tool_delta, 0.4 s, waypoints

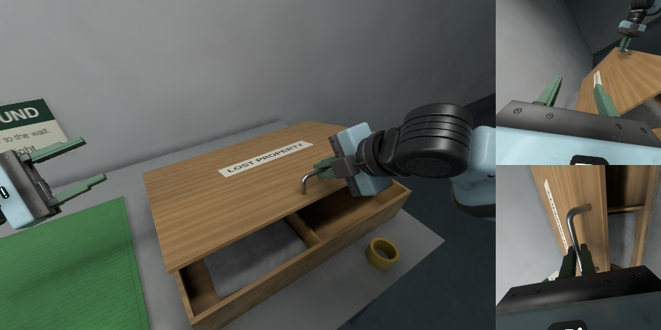R 153 311 354, -34 73 59, 37 68 -63, 10. L -276 248 304, 80 -11 59, 49 69 -53, 61. Base. Head 0 40. Camera 615, 0 64 76, 100 0 0

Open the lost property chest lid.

R499433479507500498497 L498491501500499497500 B500500500 E499500
